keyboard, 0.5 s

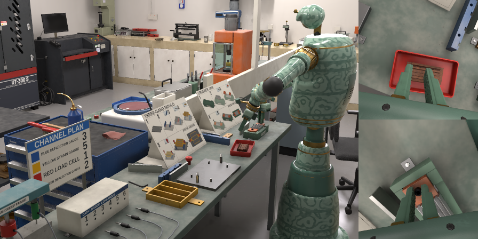R 502 803 2563, 0 100 0, 65 0 -76, 12. L 328 726 2199, -39 91 13, 32 0 95, 21. Base. Camera 1669, 0 29 96, 100 1 0

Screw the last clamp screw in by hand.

R> a1 w1 e60 x12
